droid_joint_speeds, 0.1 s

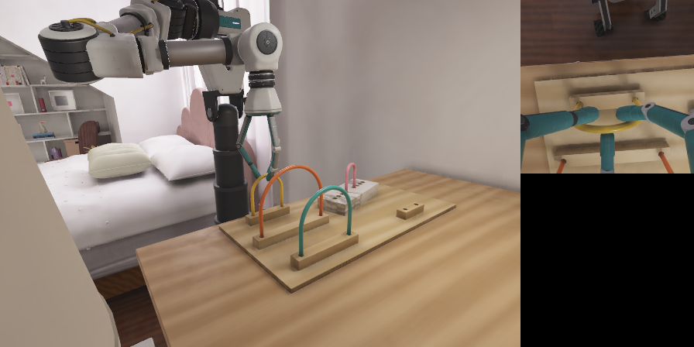R joints 53 54 -72 131 65 -94 26, 426 -190 943, 0 0 -100, 69 72 0, 20, tips 0 -16 200, 15 9 199, -13 8 200. Torso joints 483. Camera 906 -624 1135, -73 63 -28, 66 75 -4

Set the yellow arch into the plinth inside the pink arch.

[0.00, 0.00, 0.00, 0.00, 0.00, 0.00, 0.00, 0.94, 0.000, 0.032, 0.000, -0.018, -0.011, 0.000, 0.026, -0.016, 0.000, 0.000]
